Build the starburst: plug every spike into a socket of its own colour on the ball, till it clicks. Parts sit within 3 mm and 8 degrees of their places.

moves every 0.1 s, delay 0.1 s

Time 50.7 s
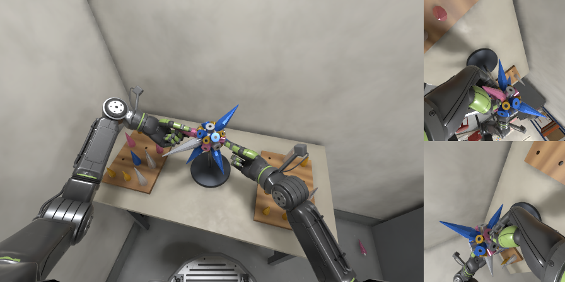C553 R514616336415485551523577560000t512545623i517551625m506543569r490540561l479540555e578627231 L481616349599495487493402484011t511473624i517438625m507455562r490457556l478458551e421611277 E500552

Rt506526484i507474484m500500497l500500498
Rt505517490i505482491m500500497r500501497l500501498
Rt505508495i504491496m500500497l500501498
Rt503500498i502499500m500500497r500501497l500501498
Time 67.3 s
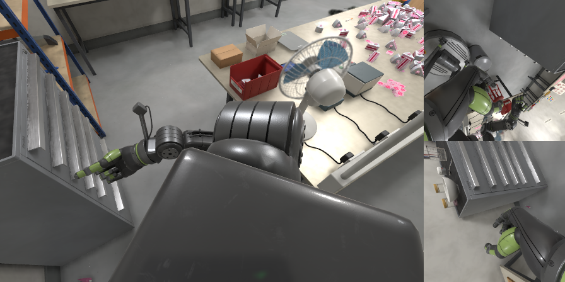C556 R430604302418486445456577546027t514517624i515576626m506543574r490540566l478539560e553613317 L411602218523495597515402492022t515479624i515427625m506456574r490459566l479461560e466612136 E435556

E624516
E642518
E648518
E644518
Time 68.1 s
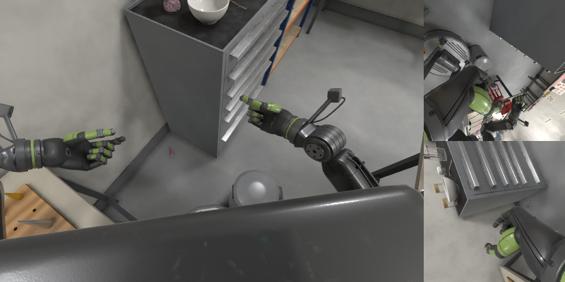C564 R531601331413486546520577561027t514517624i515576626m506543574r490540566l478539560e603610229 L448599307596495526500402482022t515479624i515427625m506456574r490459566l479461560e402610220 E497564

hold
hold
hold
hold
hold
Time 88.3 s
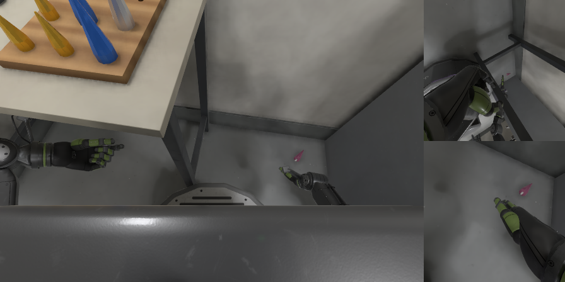C565 R584722298468589467533543584029t555604574i527644597m504653602r482645598l461623585e588619238 L434618304598495521499402482022t515479624i515427625m506456574r490459566l479461560e403608215 E500564

R488495478495498504500
R488495478495498504500
R487496478495498504500
R488496478496498503500
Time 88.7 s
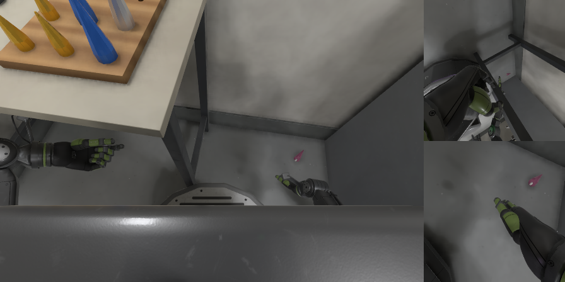C565 R579719288464584460527550582029t555604574i527644597m504653602r482645598l461623585e590618230 L434618304598495521499402482022t515479624i515427625m506456574r490459566l479461560e403608215 E500564

R489496480496499503500
R490496482496499503500
R491497484496499503500
R493497488497499503500
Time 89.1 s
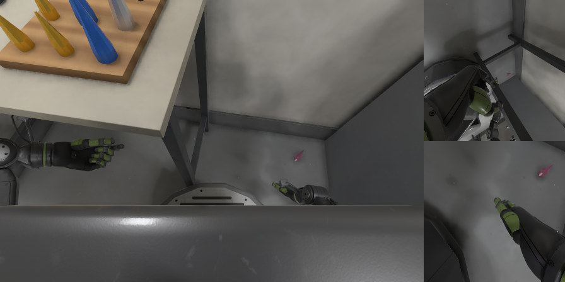C565 R574717279461580455523556580029t555604574i527644597m504653602r482645598l461623585e591617225 L434618304598495521499402482022t515479624i515427625m506456574r490459566l479461560e403608215 E500564

R496498492
R498499496
R499499499
R501493501
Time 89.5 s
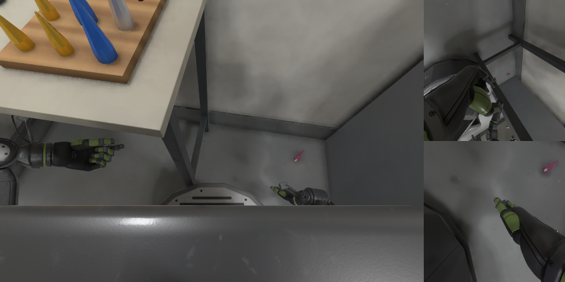C565 R572717276460578453521558579029t555604574i527644597m504653602r482645598l461623585e591616222 L434618304598495521499402482022t515479624i515427625m506456574r490459566l479461560e403608215 E500564

R502486503
R503477505501500499500
R503472505
R502481503
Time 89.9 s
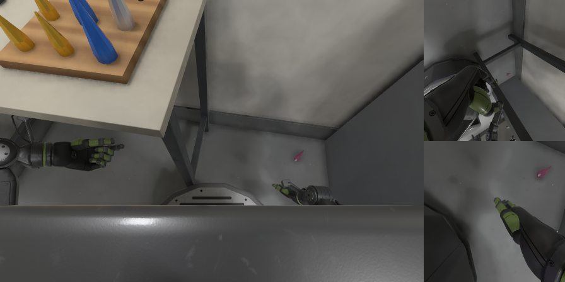C565 R573708278461579454522557579029t555604574i527644597m504653602r482645598l461623585e595613218 L434618304598495521499402482022t515479624i515427625m506456574r490459566l479461560e403608215 E500564

hold
hold
hold
B502499501
R500499500 B507496504
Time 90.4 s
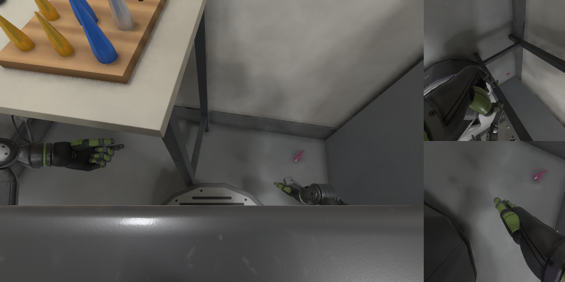C565 R573706278460579454522557579029t555604574i527644597m504653602r482645598l461623585e596613219 L434618304598495521499402482022t515479624i515427625m506456574r490459566l479461560e404608215 E500564

B511494507
B508495505
hold
hold
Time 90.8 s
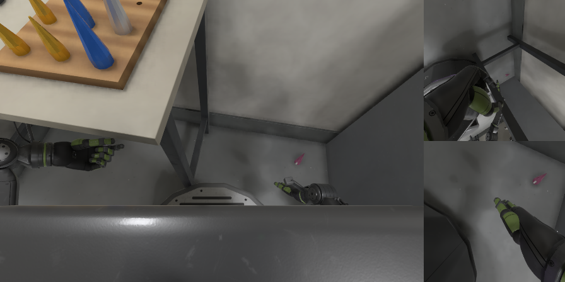C565 R573706277460579453522557579029t555604574i527644597m504653602r482645598l461623585e595613217 L434618304598496521499402483022t515479624i515427625m506456574r490459566l479461560e403608214 E500564

hold
hold
hold
R504502508501502499500
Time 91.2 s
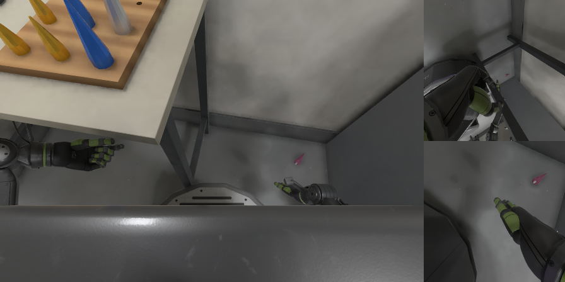C565 R573706278460579454522557579029t555604574i527644597m504653602r482645598l461623585e596613218 L434618304598495521499402482022t515479624i515427625m506456574r490459566l479461560e403608215 E500564

R509504517503504497500
R514507528504506496500
R518510536505508495500
R521512542507509493500
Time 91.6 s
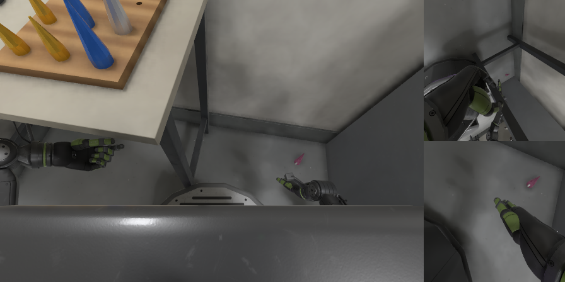C565 R578709287461583460530552580029t555604574i527644597m504653602r482645598l461623585e593616225 L434618304598495521499402482022t515479624i515427625m506456574r490459566l479461560e403608215 E500564

R522513544507509493500
R522512545507510493500
R522512544508510493500
R521514542507509493500
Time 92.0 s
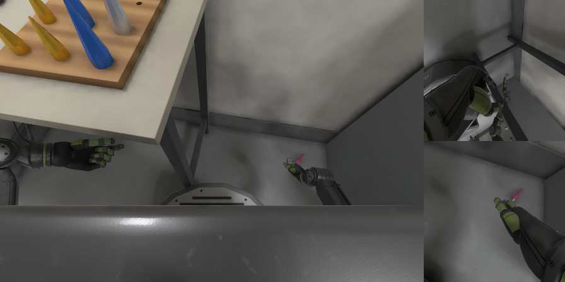C565 R586714305464589473544542579029t555604574i527644597m504653602r482645598l461623585e589619235 L434618304598495521499402482022t515479624i515427625m506456574r490459566l479461560e403608215 E500564

R519516539506508493500
R514519528504505495500
R508520514502502498500
R504515506
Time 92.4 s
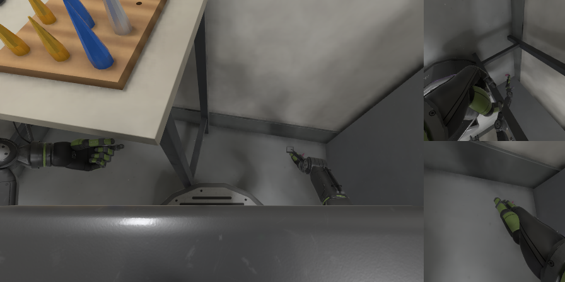C565 R595722322469594486557530577029t555604574i527644597m504653602r482645598l461623585e582619257 L434618304598495521499402482022t515479624i515427625m506456574r490459566l479461560e403608215 E500564

R503510503
R502508502
R502507501
Rr500499500
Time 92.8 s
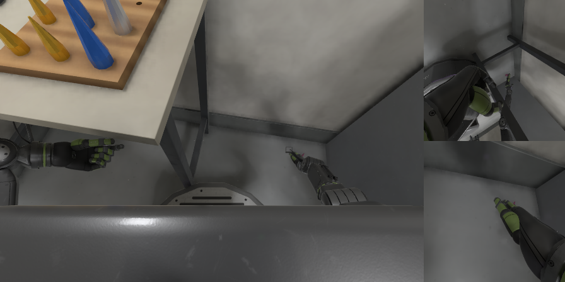C565 R596726324470594487557529577029t555604574i527644597m504653602r482646597l461623585e581618264 L434618304598495521499402482022t515479624i515427625m506456574r490459566l479461560e404608215 E500564

hold
R497502497r499499501
R496502496r499499502
R495501494r499498502
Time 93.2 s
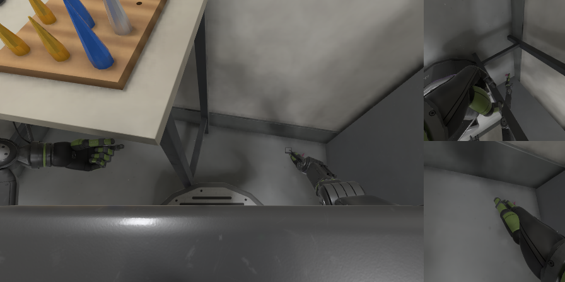C565 R597727324471595487557528577029t555604574i527644597m504653602r483647594l461623585e580617267 L434618304598495521499402482022t515479624i515427625m506456574r490459566l479461560e404608215 E500564

R495500493r499496505
R495501493
R495501494
Rr499495506
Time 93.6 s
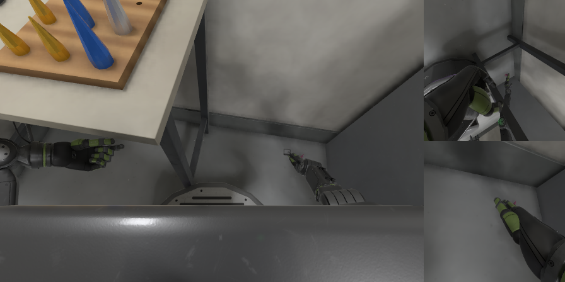C565 R595728322471595487557528577029t555604574i527644597m504653602r482648594l461623585e580619261 L434618304598495521499402482022t515479624i515427625m506456574r490459566l479461560e404608215 E500564

Rr500494507
hold
Rr500493508
Rr500493508
Rr500492508
hold
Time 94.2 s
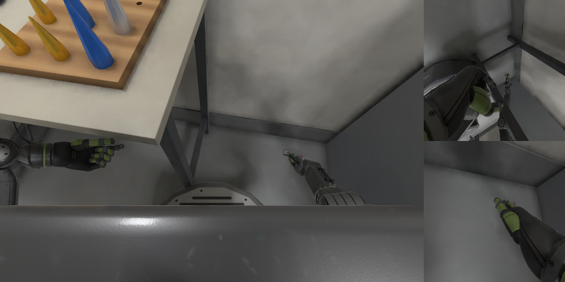C565 R595727322471595487557528577029t555604574i527644597m504653602r482646596l461623585e580619261 L434618304598495521499402482022t515479624i515427625m506456574r490459566l479461560e404608215 E500564

Rr500493508
Rr500493507
R497501495
R495501492
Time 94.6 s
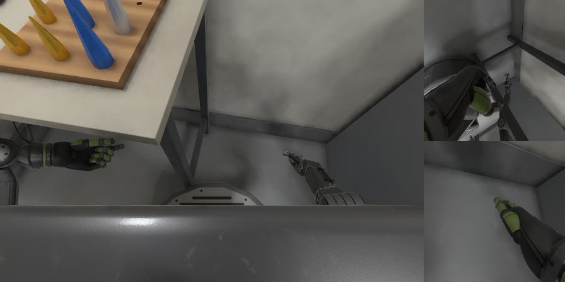C565 R595727322471595488557527577029t555604574i527644597m504653602r483644598l461623585e580619261 L434618304598495521499402482022t515479624i515427625m506456574r490459566l479461560e404608215 E500564

R493500489497500503500r499494506
R491500486496500504500r499496505
R490499483496500505500
R489498480496499506500
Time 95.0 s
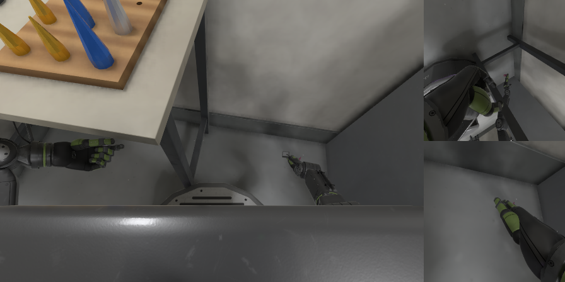C565 R592726318470594486556530577029t555604574i527644597m504653602r483644598l461623585e581620255 L434618304598495521499402482022t515479624i515427625m506456574r490459566l479461560e404608215 E500564

R488498478495499506500
R488498476495500506500
R488498475495500506500r499495505
R488498474495499506500
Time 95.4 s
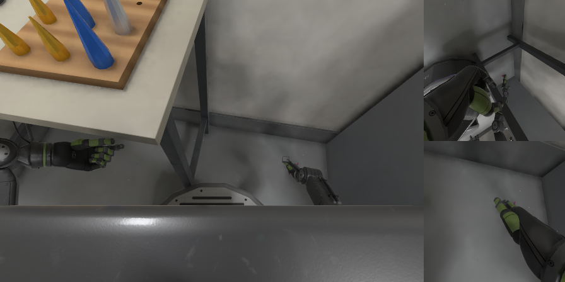C565 R587725308463591480553538576029t555604574i527644597m504653602r482643600l461623585e582621243 L434618304598495521499402482022t515479624i515427625m506456574r490459566l479461560e404608215 E500564

R489497480496499505500
R494498489
R498499496498500502500r500499501
hold
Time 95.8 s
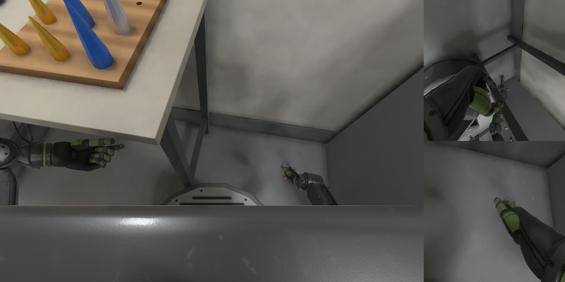C565 R584724303460589477551542575029t555604574i527644597m505654601r482640602l461623585e583621238 L434618304598495521499402482022t515479624i515427625m506456574r490459566l479461560e404608215 E500564

Rm499499501r501500500
R499500498r501501499
R497500493499500502500r501502498
R494499488498500503500r501502498
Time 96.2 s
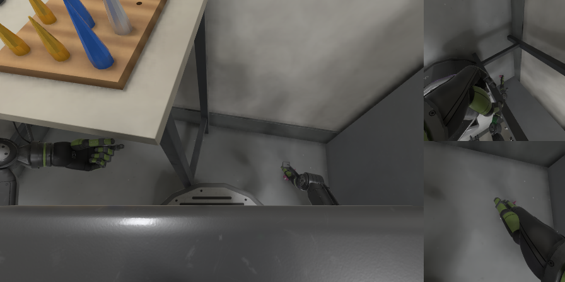C565 R583723301459588477550543575030t555604574i527644597m505654601r482641601l461623585e583621237 L434618304598495521499402482022t515479624i515427625m506456574r490459566l479461560e404608215 E500564

R492497482497499504500m499498502r501503497
R491496479496499504500m498497503r501503496
R490496477496499504500r501503497
R490496477496499505500r500501499
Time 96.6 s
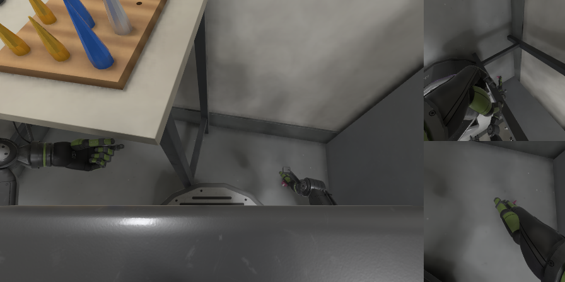C565 R579722292455585472547549574029t555604574i527644597m504653602r483645597l461623585e585620230 L434618304598495521499402482022t515479624i515427625m506456574r490459566l479461560e404608215 E500564

R490496477496499505500m499498502
R491496477496499504500
R491497477496499504500m500498503
R491497479496499504500m500499501
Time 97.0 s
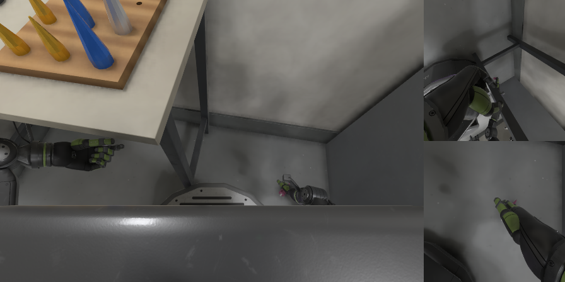C565 R575720282451580467542556571029t555604574i527644597m504652603r483645598l461623585e586619223 L434618304598495521499402482022t515479624i515427625m506456574r490459566l479461560e404608215 E500564

R492497481497499504500m500499502
R494497484497500504500m500500501
R496498489497500503500
R497499493m499500500
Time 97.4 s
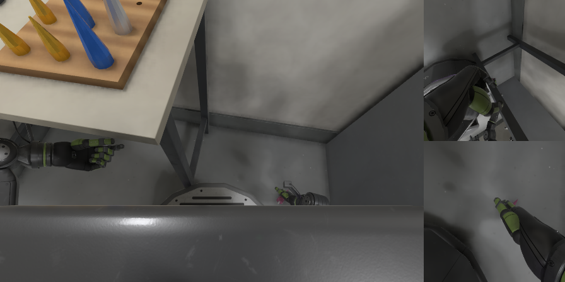C565 R572719275447577463539560570029t555604574i527644597m504653603r483645597l461623585e587617219 L434618304598495521499402482022t515479624i515427625m506456574r490459566l479461560e404608215 E500564

Rm499500500
hold
R500500500
Rm499501499
Rm499501498
Rm499500499
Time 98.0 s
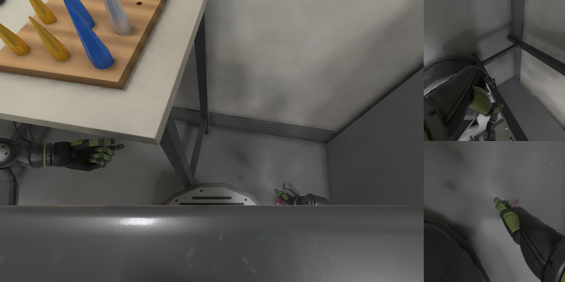C565 R572719274447576463539561569029t555604574i527644597m504653603r482645597l461623585e587617218 L434618304598495521499402482022t515479624i515427625m506456574r490459566l479461560e404608215 E500564

R500496500m499501498
R500490500m499501497
R505482501m500503496e512492492
R512475503m501503496
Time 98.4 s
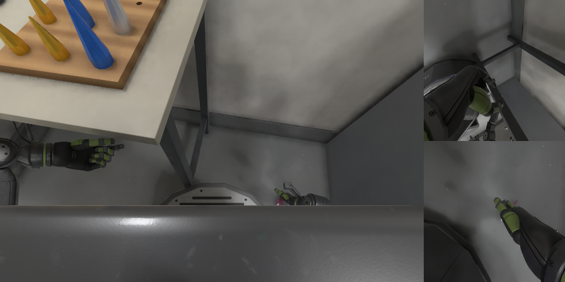C565 R572715274447576463539561569028t555604574i527644597m503651605r483645597l461623585e589615216 L434618304598495521499402482022t515479624i515427625m506456574r490459566l479461560e403608215 E500564

R515475504
R514481504
R510489503
R503495501
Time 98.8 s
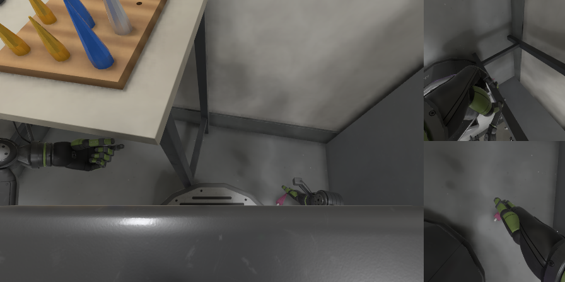C565 R578706276447576463539561569028t555604574i527644597m504651605r483645597l461623585e595612214 L434618304598495521499402482022t515479624i515427625m506456574r490459566l479461560e403608215 E500564

R501499500
hold
hold
hold
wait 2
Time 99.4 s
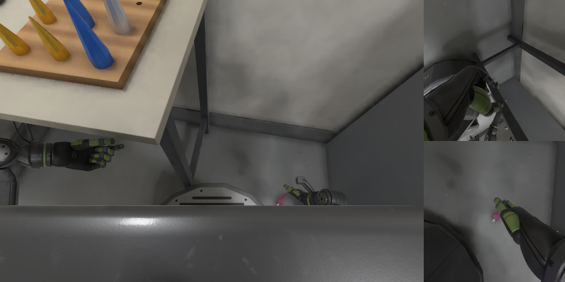C565 R578705276447576462538561569028t555604574i527644597m504651605r483645597l461623585e595611214 L434618304598495521499402482022t515479624i515427625m506456574r490459566l479461560e403608215 E500564

R500499501
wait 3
Rt503498501i499498502m500501498
Rt519481512i496490510m499480514r500491508l500499502
Rt521452530i491477520m499431518r502455523l501481514
Rt500424545i490470522m501400487r505411506l511438515
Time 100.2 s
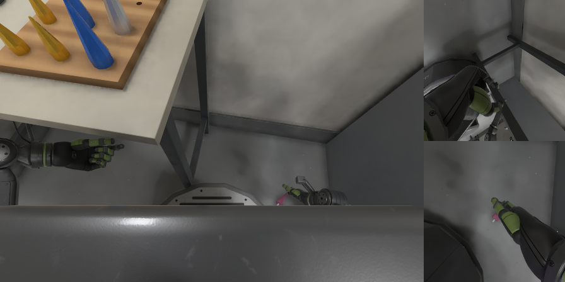C565 R578705276447576462538561569028t566595580i525638603m504639616r483639603l461622586e595611214 L434618304598495521499402482022t515479624i515427625m506456574r490459566l479461560e403608215 E500564

R500500500t457410540i492472517m503419457r507409463l517420484
Rt442427521m503462455r506443451l514441461
Rt458456504i499492503l510477461
Rt482480497m500498493l505498482
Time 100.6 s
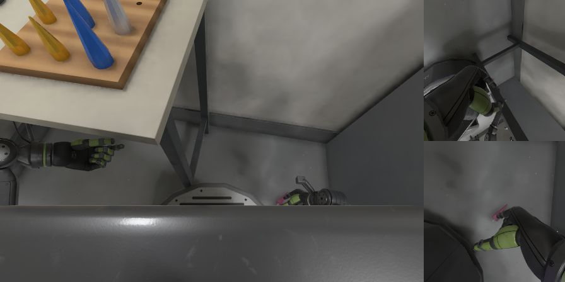C565 R578705276447576462538561569061t529499626i515607623m506544581r490541575l477539570e595611214 L434618304598495521499402482022t515479624i515427625m506456574r490459566l479461560e403608215 E500564

Rt491493498m500500495r500500494
Rt494504501i500495502r500500495l501500498
R505496497501497500500t496512501i500482502
R510491494503494500500t498511501
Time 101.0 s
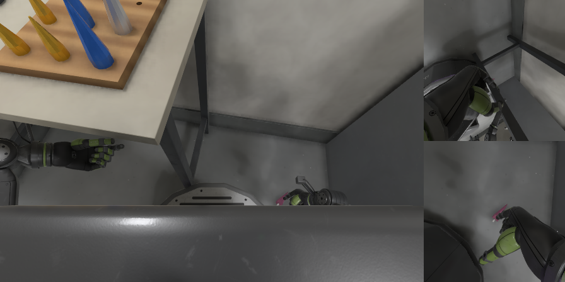C565 R579705275448576462537561570063t516493625i515599626m506544575r490540567l479539560e596611214 L434618304598495521499402482022t515479624i515427625m506456574r490459566l479461560e403608215 E500564

R517487493505489500500t499511500
R523486493506484500500t500510499i500491499
R525491499507481499500t500511500i500490500
R526499505508480498500t500512500i500490500
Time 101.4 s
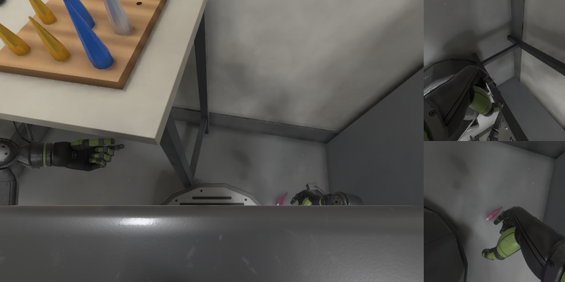C565 R588700273457580458520554582040t515507624i515582625m506544575r490540566l479539560e605604213 L434618304598495521499402482022t515479624i515427625m506456574r490459566l479461560e403608215 E500564

R525507513509479497500t500510500i500495500
R524514519509479496500t500503500i500498500
R521520523509479496500t500502500
R517522524509478496500i500497500
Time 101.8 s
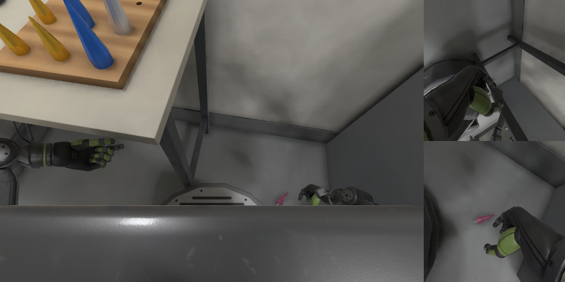C565 R599706281475588459495541591030t515515624i515577626m506544575r490540566l479539560e608606223 L434618304598495521499402482022t515479624i515427625m506456574r490459566l479461560e403608215 E500564

R510521521510478496500t501512498i501486497m500500498r500500498l500501498
R503519517510479496500t500502500i499500500m500500499r500500499l500501500
R494515511510479497500i500504500
R485510505510478497500i499508501m500500501r500500501l500500501
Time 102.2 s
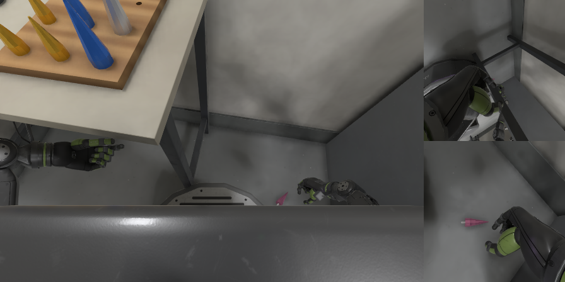C565 R602715289491594467467529590024t515519624i515573625m506544573r490540565l479540559e603611233 L434618304598495521499402482022t515479624i515427625m506456574r490459566l479461560e403608215 E500564

R476506498511478498500
R469503493511479499500
R467502491509481499500
R469501492508483499500
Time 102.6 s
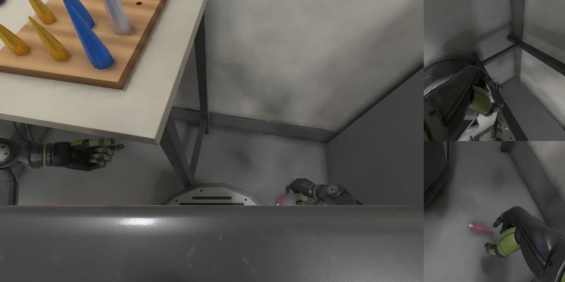C565 R590717287502598481440517579027t515518625i515576625m506544574r490540566l478539560e599613228 L434618304598495521499402482022t515479624i515427625m506456574r490459566l479461560e403608215 E500564

R477500494506487500500
R485500495504492500500
R492500498502496500500
hold
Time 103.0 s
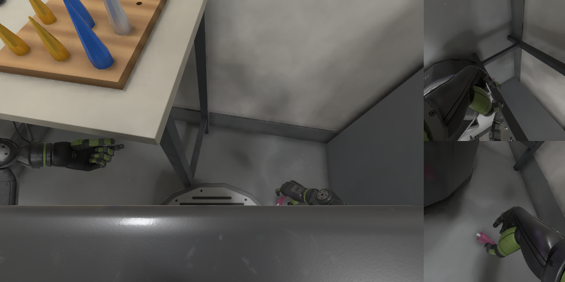C565 R582717285505599488430512570027t515518625i515576625m506544574r490540566l478539560e598613225 L434618304598495521499402482022t515479624i515427625m506456574r490459566l479461560e403608215 E500564

hold
hold
R501506499500499500500
R502514499
R502521499501498500500
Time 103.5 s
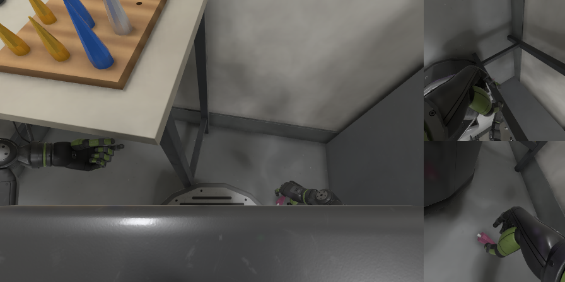C565 R583719285505599488429512570027t515518625i515576625m506544574r490540566l478539560e597614226 L434618304598495521499402482022t515479624i515427625m506456574r490459566l479461560e403608215 E500564

R502525499501498499500
R501523499
R500518500500499500500
R500513500
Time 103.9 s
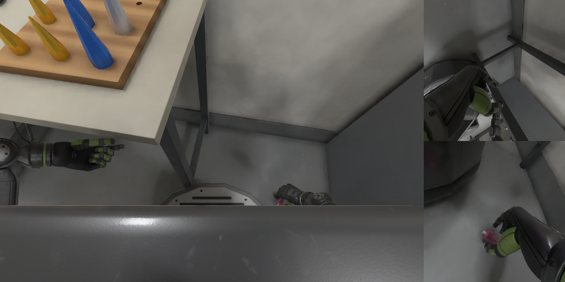C565 R584729285506599489428512568027t515518625i515576625m506544574r490540566l478539560e588619235 L434618304598495521499402482022t515479624i515427625m506456574r490459566l479461560e403608215 E500564

R499509500
R499504500
hold
R501501499
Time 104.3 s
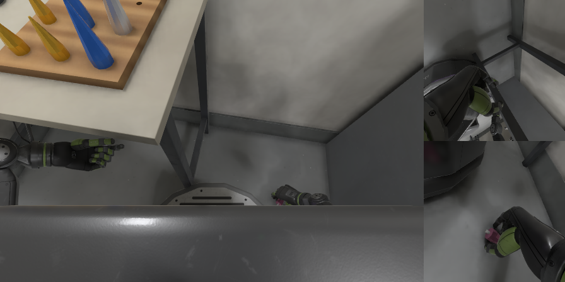C565 R583733285506599490428511568027t515518625i515576625m506544574r490540566l478539560e586620238 L434618304598495521499402482022t515479624i515427625m506456574r490459566l479461560e403608215 E500564

hold
hold
hold
R501502499t500506500i500496501
Ri500495500
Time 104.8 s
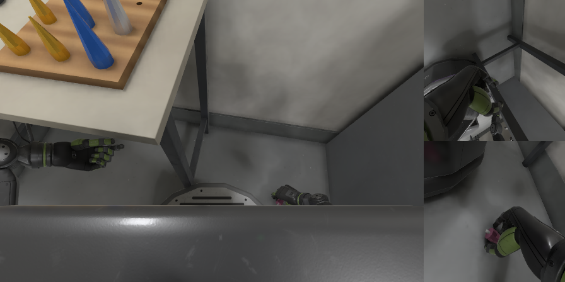C565 R584733285506599490427511568027t515518625i515576625m506544574r490540566l478539560e586620239 L434618304598495521499402482022t515479624i515427625m506456574r490459566l479461560e404608215 E500564

Rt500506500
Rt500505500i500494500
Rt500504500
Rt500504500
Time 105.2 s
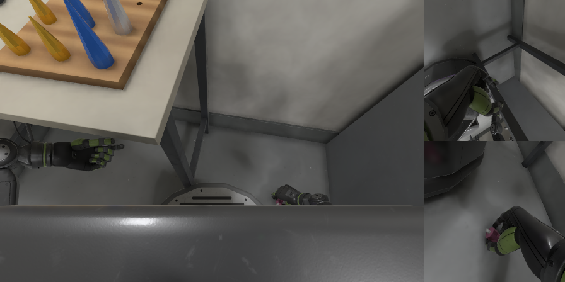C565 R583733285505599490427511568020t515524625i515575626m506544574r490540566l478539560e586620239 L434618304598495521499402482022t515479624i515427625m506456574r490459566l479461560e404608215 E500564

Rt500504500i500492500
Rt500504500i500492499
Rt500504500i501491499
Rt500504500i501490499
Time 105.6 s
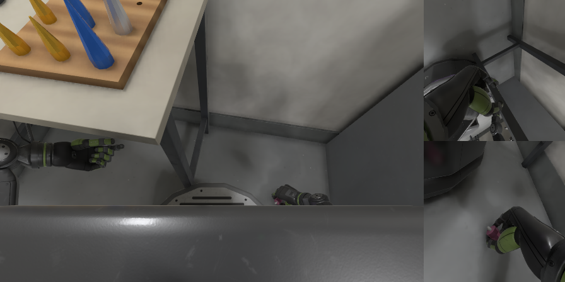C565 R583733285505599490427510568014t515529625i515573626m506544574r490540566l478539560e586620239 L434618304598495521499402482022t515479624i515427625m506456574r490459566l479461560e404608215 E500564

Rt500500499i501495499
Rt500504498i501491498m500500499r500500499
Rt500509497i501486497m500500497r500500497l500500497
Rt501512497i502483496l501500497
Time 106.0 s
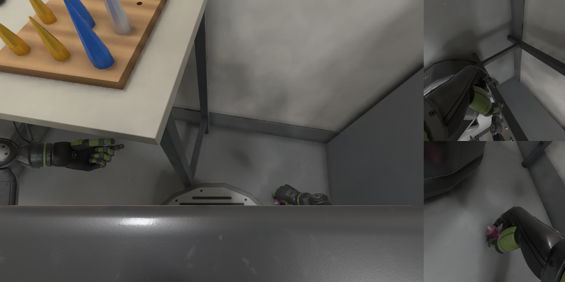C565 R583733285505599490428511568012t515531624i515571626m506544574r490540566l478539560e586620239 L434618304598495521499402482022t515479624i515427625m506456574r490459566l479461560e404608215 E500564

Rm500500497r500500497
Rm500500497r500500497l501501498
Rt501511497m500500497l501500498
Rm500500497r500500497l500500498
